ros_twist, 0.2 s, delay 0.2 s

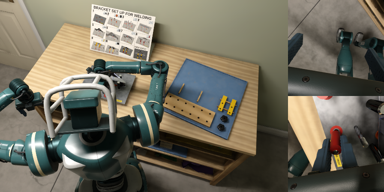R 425 -88 84, 0 0 -100, 83 -55 0, 17. L 347 269 156, 0 0 -100, 0 -100 0, 110. Base. Camera -363 -70 1200, 52 -17 -84, -29 -96 1

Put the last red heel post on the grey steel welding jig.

right_twist: {linear: {x: 0.001, y: -0.006, z: -0.019}, angular: {x: 0.00, y: 0.00, z: 0.00}}
right_gripper: {position: 0.000}
left_twist: {linear: {x: 0.000, y: 0.000, z: 0.000}, angular: {x: 0.00, y: 0.00, z: 0.00}}
left_gripper: {position: 0.110}
cmd_vel: {linear: {x: 0.000, y: 0.000}, angular: {z: 0.00}}
